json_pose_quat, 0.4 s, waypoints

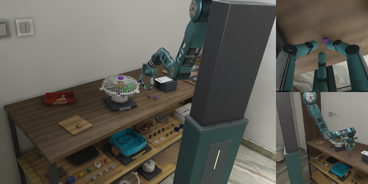R 510 2 897, 0 0 -100, -53 -85 0, 22, tips 0 -20 152, 16 9 152, -16 9 152. Base. Camera -718 627 1530, 82 -37 -44, -38 -92 7
{"arm": {"position": [0.510, 0.002, 0.897], "rotation": [0.001, 0.961, -0.277, 0.000], "gripper": 0.022, "thumb": [0.000, -0.020, 0.152], "index": [0.016, 0.009, 0.152], "middle": [-0.016, 0.009, 0.152]}, "base": [0.000, 0.000, 0.000]}

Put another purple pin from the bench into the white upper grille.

{"arm": {"position": [0.503, -0.008, 0.874], "rotation": [0.002, 0.953, -0.304, 0.000], "thumb": [0.000, -0.020, 0.153]}, "base": [0.000, 0.000, -0.001]}
